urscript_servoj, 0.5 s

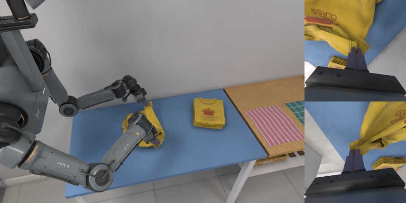R joints 42 12 -57 79 -63 -67 116, 546 -25 942, 42 -1 -91, 0 100 0, 4. L joints 7 -5 6 98 18 -79 -25, 547 280 944, 42 0 -91, 0 100 0, 4. Torso joints 568. Base. Camera 427 -716 1895, 12 72 -68, 98 -19 -4
servoj([0.7271, 0.2151, -0.9917, 1.3868, -1.0978, -1.1654, 2.0241]) # right
rq_move(244) # right
servoj([0.1149, -0.0921, 0.0992, 1.7128, 0.3160, -1.3745, -0.4334]) # left
rq_move(244) # left
set_torso([0.568])
set_base([0.000, 0.000, 0.0000])

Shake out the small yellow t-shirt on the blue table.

servoj([0.7250, 0.2160, -0.9916, 1.3882, -1.0929, -1.1656, 2.0184]) # right
rq_move(255) # right
servoj([0.1139, -0.0904, 0.0977, 1.7146, 0.3146, -1.3758, -0.4283]) # left
rq_move(253) # left
set_torso([0.620])
set_base([0.000, 0.000, -0.0001])
